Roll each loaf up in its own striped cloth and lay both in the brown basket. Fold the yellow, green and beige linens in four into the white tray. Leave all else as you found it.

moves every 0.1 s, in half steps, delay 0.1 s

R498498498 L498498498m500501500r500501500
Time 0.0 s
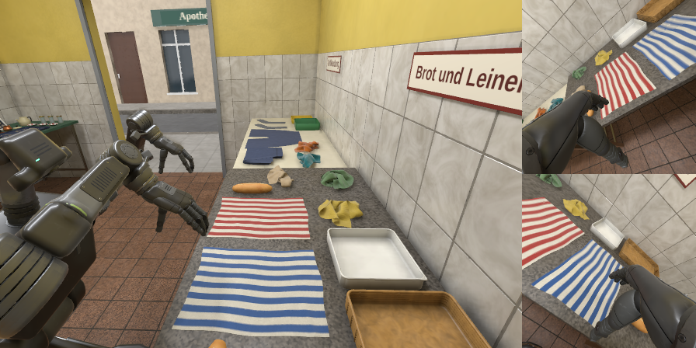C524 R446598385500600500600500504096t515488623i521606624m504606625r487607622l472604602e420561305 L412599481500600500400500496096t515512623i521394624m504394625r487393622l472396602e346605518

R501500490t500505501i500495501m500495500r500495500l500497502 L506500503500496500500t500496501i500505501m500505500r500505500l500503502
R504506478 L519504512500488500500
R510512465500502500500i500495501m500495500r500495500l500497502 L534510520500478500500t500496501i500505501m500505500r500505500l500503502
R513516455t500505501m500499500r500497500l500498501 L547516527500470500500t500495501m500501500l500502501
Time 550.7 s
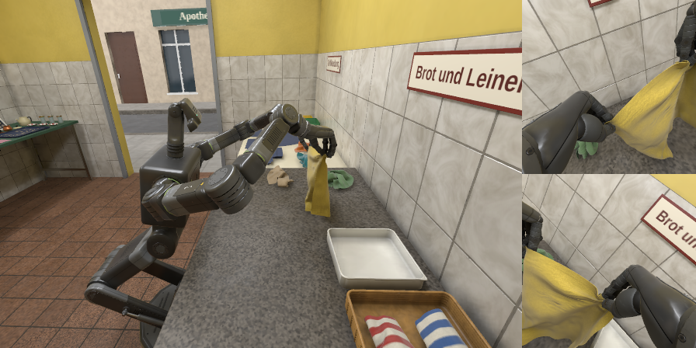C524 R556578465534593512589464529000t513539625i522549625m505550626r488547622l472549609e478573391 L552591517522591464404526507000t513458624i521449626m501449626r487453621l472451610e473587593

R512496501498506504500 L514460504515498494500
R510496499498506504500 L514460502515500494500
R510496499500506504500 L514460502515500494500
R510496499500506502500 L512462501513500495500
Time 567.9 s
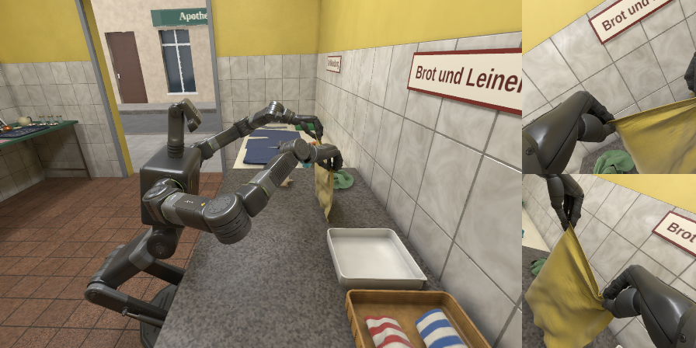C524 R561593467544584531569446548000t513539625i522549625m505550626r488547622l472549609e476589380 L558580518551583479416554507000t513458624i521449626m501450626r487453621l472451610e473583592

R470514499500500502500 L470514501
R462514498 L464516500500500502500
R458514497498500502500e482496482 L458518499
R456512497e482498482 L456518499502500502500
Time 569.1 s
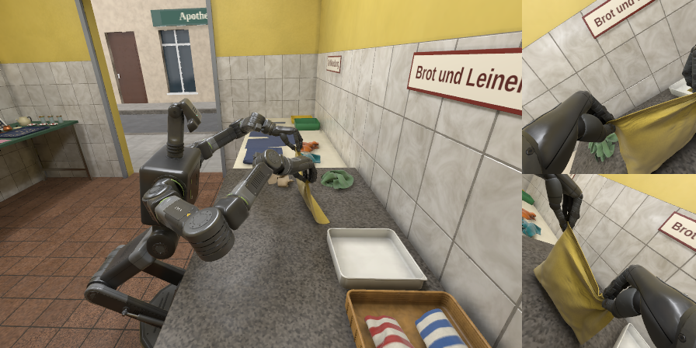C524 R538604465542586529570449550000t513539625i522549625m505550626r488547622l472549609e467592369 L536593517548585479414551507000t513458624i521449626m501450626r487453621l472451610e466588601

R468518498500500504500 L468522498
R470518499 L470522499500500502500
R470518499498500502500 L470524501500502504500
R470518499 L470524501
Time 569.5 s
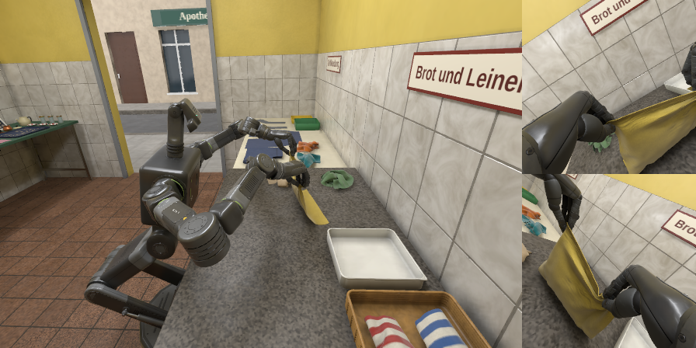C524 R532608465540587529571450550000t513539625i522549625m505550626r488547622l472549609e464594367 L529598517547586479413549508000t513458624i521449626m501450626r487453621l472451610e464590603

R470518499498500502500 L470524499e491502507
R470518499 L470524499500500502500
R472520499498500502500 L470524499
R474518499 L474524499502500502500
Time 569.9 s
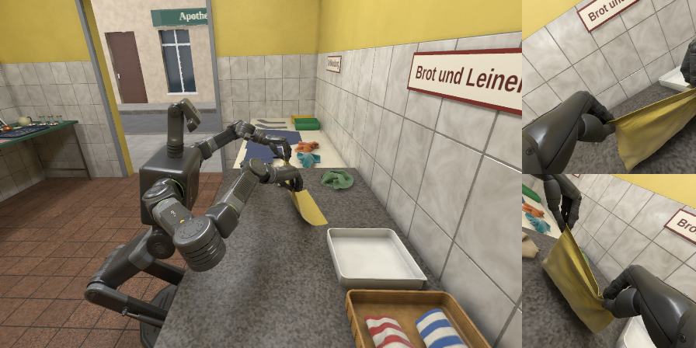C524 R526613464540588527572452550000t513539625i522549625m505550626r488547622l472549609e462595365 L523604517546586479413548508000t513458624i521449626m501450626r487453621l472451610e462591605

R476516499500500502500 L478520500502500502500
R482512498500500502500 L482516500
R486508498 L486512500500500502500
L492506501
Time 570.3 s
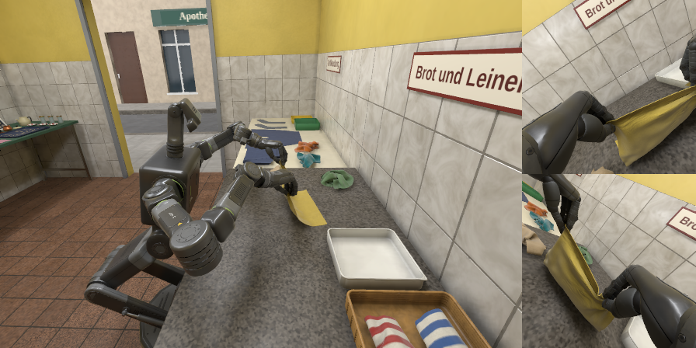C524 R522616464539588527572453550000t513539625i522549625m505550626r488547622l472549609e461597364 L520608517544587480412547508000t513458624i521449626m501450626r487453621l472451610e462593606

hold
hold
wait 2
R498506502498502504500 L498504502500500502500
R500516504497506506500 L500514504501502506500
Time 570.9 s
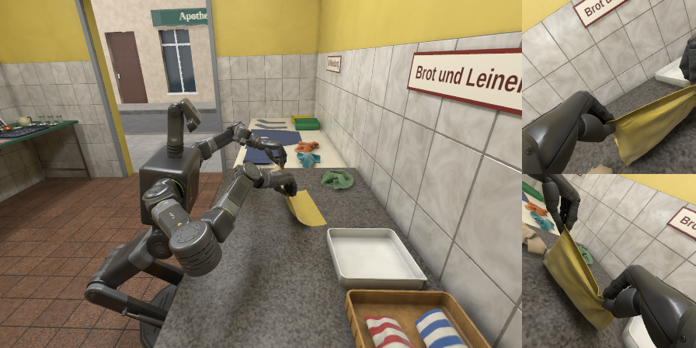C524 R522617464538589526573454550000t513539625i522549625m505550626r488547622l472549609e461597364 L519609517544588479412546508000t513458624i521449626m501450626r487453621l472451610e462593606

R501524506499510510500 L503524506501502510500
R501530506498514514500e522494519 L505528509501502512500
R503528506496516514500 L507528507501502512500
R505522507496514514500 L507524507501502512500
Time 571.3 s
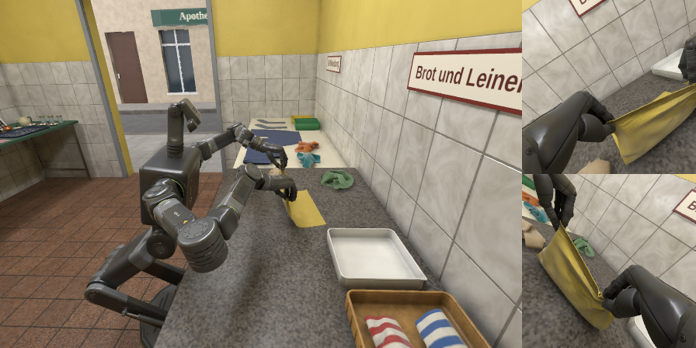C524 R522623465532592522581461544000t513539625i522549625m505550626r488547622l472549609e465596367 L521615518536591479408539510000t513458624i521449626m501449626r487453621l472451610e461595607

R507518507498514516500 L507522507500502514500
R508516505498514516500 L510518505502502514500
R510512503498516514500 L513516506502502514500
R512508503498516514500 L516512504502504516500e504494496
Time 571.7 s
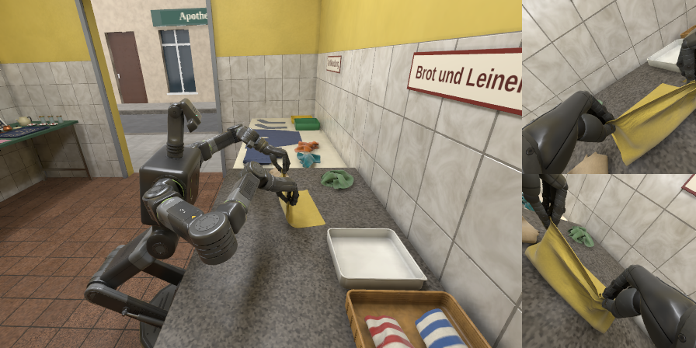C524 R524627466524596518589472535000t513539625i522549625m505550626r488547622l472549609e470595372 L523620520526595480405529512000t513458624i521449626m501449626r487453621l472451610e462596606

R516506504498514516500 L518512504502504516500
R518506504498514516500 L520510504502502514500
R518508504498516516500 L520512504500502514500
R518506504498516516500 L522510504500502514500
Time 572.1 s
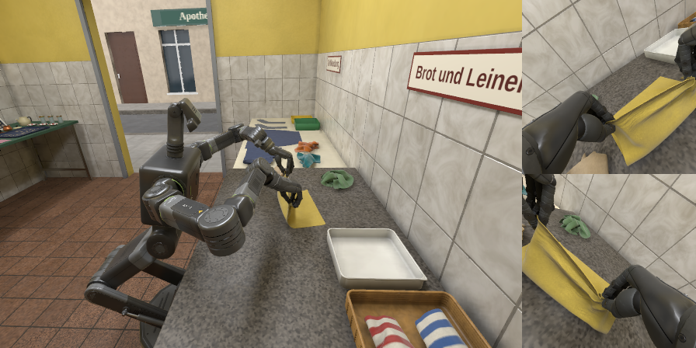C524 R528629467514598514595483525000t514539625i522549625m505550626r488547622l472549609e475593377 L527623520514597481402517514000t513458624i521449626m501449626r487453621l472451610e464595605

R518506502498514516500 L522510502502502514500
R518506502500514514500 L520510502502502514500
R520508502500516514500 L520512502502502514500
R520510502500514516500 L520514504502504516500
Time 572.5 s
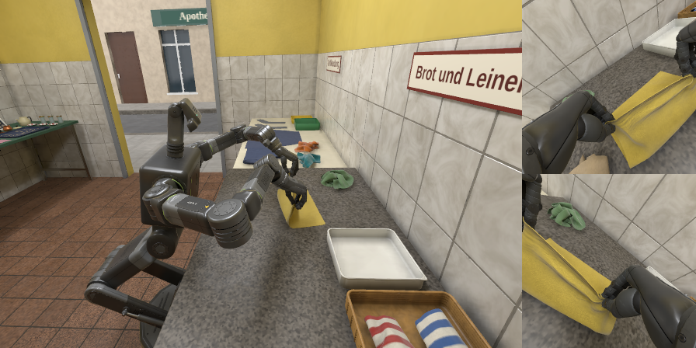C524 R532631467504599513599494514000t514540625i522549625m505550626r488547622l472549609e479592382 L531626521503598482401506516000t513457624i521449626m501449626r487453621l472451610e467596602

R518512502502514516500 L520514504502504516500
R518512502502514514500 L520516502504502517500
R518512502502514514500 L520516502504502517500
R520514502504514517500 L522518502502504516500
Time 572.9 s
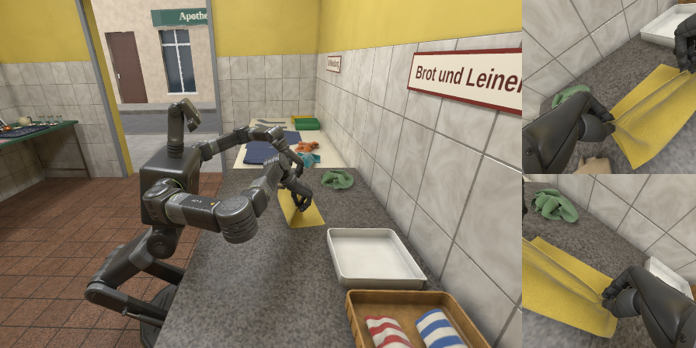C524 R536634468493599515600506504000t514540625i522549625m505550626r488547622l472549609e483593387 L536630522489598484402492518000t513457624i521449626m501449626r487453621l472451610e471596598

R520514500504514517500 L522518502502504516500
R520512500502514514500 L522520502504502517500
R518512500502514514500 L520520500504502515500e523498470
R518514502502514516500 L520520502504504515500e521500472
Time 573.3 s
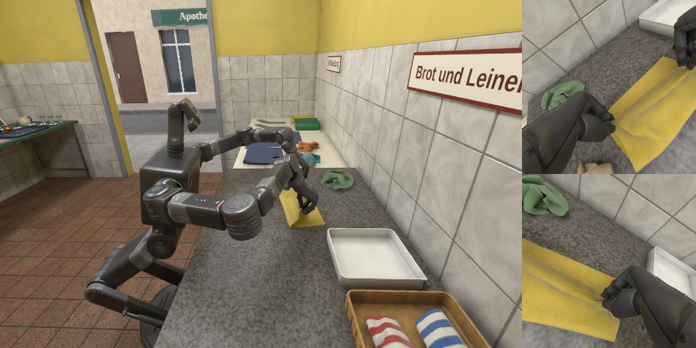C524 R540637468483597518598518494000t514540625i522550625m505550626r488547622l472549609e485594391 L540635523477596487404480520000t513457624i521449626m501449626r487453621l472451610e476597593

R518516500502514514500 L522520502502504514500e524504468
R518516502503514512500 L522522502502502516500
R516514500503514512500 L518522502502502514500
R512512499503512510500 L516520502503502512500
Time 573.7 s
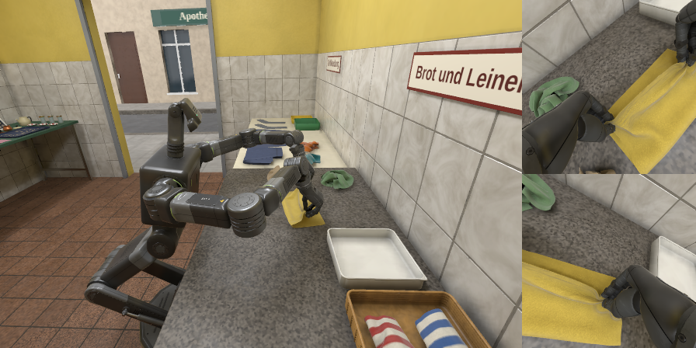C524 R544641469475594522594529484000t514540624i522550626m505550626r488547622l472549609e488595396 L545639523466593489408469522000t513457624i521449626m501449626r487453621l472451610e480598586

R508508499503508508500 L512514501503502508500
R506504501501506506500 L508510501501502506500
R502502500
hold
